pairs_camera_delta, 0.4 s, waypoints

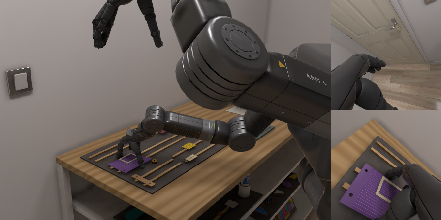R -130 187 1287, -3 93 37, -77 -26 59, 96, tips 15 -13 123, 24 106 124, 6 107 126, -10 40 66, -21 39 59. L -73 -142 710, 0 94 35, 100 3 -8, 96, tips 15 12 123, 21 -106 124, 4 -106 125, -13 -107 122, -28 -104 102. Base. Camera 646, 0 -94 -35

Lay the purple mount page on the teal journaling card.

R: position x=+0 y=+1 z=+0 rotation rx=+0.0 ry=+0.0 rz=+0.0 grip=-11 thumb thumb_x=+0 thumb_y=+10 thumb_z=+1 index index_x=+0 index_y=-11 index_z=+1 middle middle_x=+0 middle_y=-12 middle_z=-1 ring ring_x=+0 ring_y=+0 ring_z=+0 little little_x=+0 little_y=+0 little_z=+0 | L: position x=+0 y=+0 z=+0 rotation rx=+0.0 ry=+0.0 rz=+0.1 | base forward=+0 left=+0 turn_left=+0.0
